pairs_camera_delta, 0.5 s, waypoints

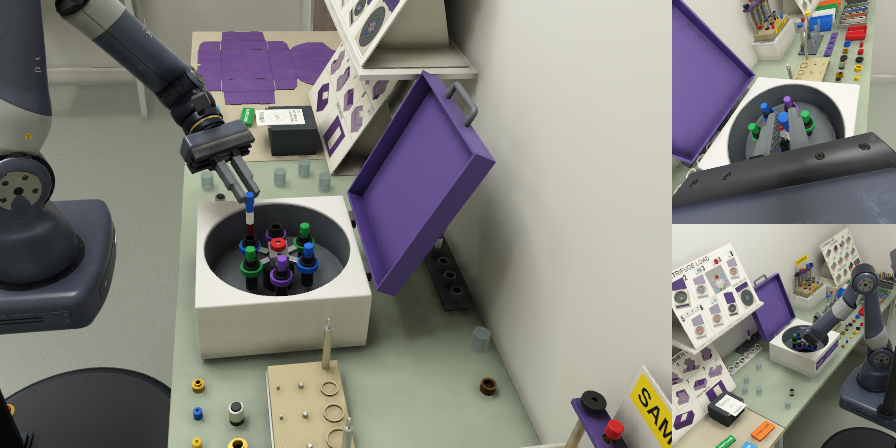R -145 -52 1004, 54 81 -24, -77 36 -54, 15. Base. Camera 792, 6 -79 -61

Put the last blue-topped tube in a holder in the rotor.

position x=+0 y=+5 z=+7 grip=-5 | base forward=+0 left=+0 turn_left=+0.0
